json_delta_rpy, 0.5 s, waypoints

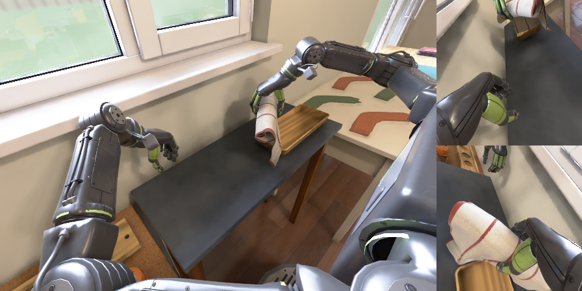R 466 -196 165, 0 0 -100, 74 67 0, 56, tips 15 6 124, 21 78 126, 4 76 126, -12 75 122, -28 72 109. L 547 175 129, 0 0 -100, -26 96 0, 34, tips 15 -22 124, 21 -71 125, 4 -71 125, -12 -72 121, -28 -74 109. Base. Camera 133 339 532, 57 -51 -64, -69 -72 -4

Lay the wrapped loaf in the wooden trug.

{"right": {"position": {"x": 10.8, "y": -92.6, "z": 5.9}, "rotation": {"roll": -0.5, "pitch": 0.2, "yaw": -20.7}, "grip": 0.43, "thumb": {"thumb_x": 0.3, "thumb_y": 11.2, "thumb_z": 0.0}, "index": {"index_x": 0.0, "index_y": -6.0, "index_z": -0.2}, "middle": {"middle_x": 0.0, "middle_y": -3.4, "middle_z": -0.7}, "ring": {"ring_x": 0.0, "ring_y": -1.0, "ring_z": 0.0}, "little": {"little_x": 0.0, "little_y": -1.0, "little_z": -0.1}}, "left": {"position": {"x": -0.1, "y": -0.1, "z": 0.1}, "thumb": {"thumb_x": 0.0, "thumb_y": -0.1, "thumb_z": 0.0}, "index": {"index_x": 0.0, "index_y": -0.1, "index_z": 0.0}, "middle": {"middle_x": 0.4, "middle_y": -0.5, "middle_z": -0.3}, "ring": {"ring_x": 0.0, "ring_y": -0.1, "ring_z": 0.0}, "little": {"little_x": 0.1, "little_y": -0.1, "little_z": 0.0}}}
